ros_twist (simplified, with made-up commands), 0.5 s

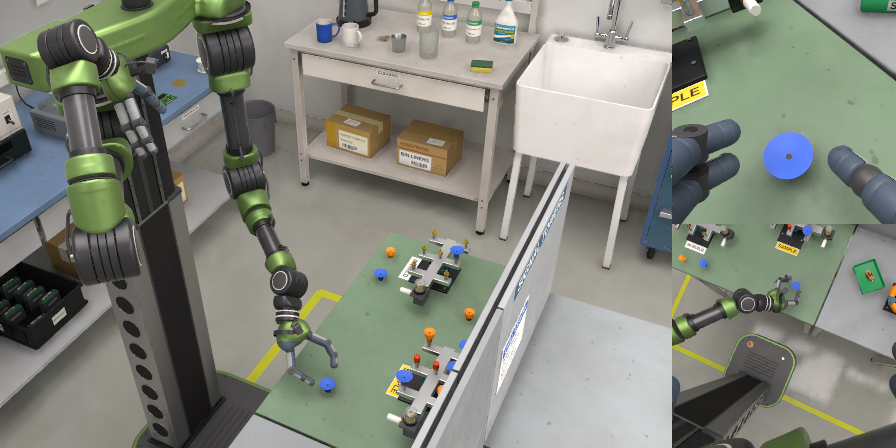R 233 -232 1605, 32 22 -92, 47 -88 -5, 126, tips 0 -75 146, 12 74 147, -12 74 147. L 489 -98 907, 80 -24 -55, -43 -86 -26, 54, tips 0 36 145, 12 -35 147, -12 -35 147. Base. Camera 1125 -1133 2285, -39 70 -61, 88 47 -3

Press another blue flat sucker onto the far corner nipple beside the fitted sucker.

right_twist: {linear: {x: 0.001, y: 0.000, z: 0.000}, angular: {x: 0.00, y: 0.00, z: 0.00}}
right_gripper: {position: 0.126}
right_thumb: {thumb_x: 0.000, thumb_y: 0.000, thumb_z: 0.000}
right_index: {index_x: 0.000, index_y: 0.000, index_z: 0.000}
right_middle: {middle_x: 0.000, middle_y: 0.000, middle_z: 0.000}
left_twist: {linear: {x: 0.023, y: -0.007, z: -0.057}, angular: {x: 0.00, y: 0.00, z: 0.00}}
left_gripper: {position: 0.053}
left_thumb: {thumb_x: 0.000, thumb_y: 0.000, thumb_z: 0.000}
left_index: {index_x: 0.000, index_y: 0.000, index_z: 0.000}
left_middle: {middle_x: 0.000, middle_y: 0.000, middle_z: 0.000}
cmd_vel: {linear: {x: 0.000, y: 0.000}, angular: {z: 0.000}}
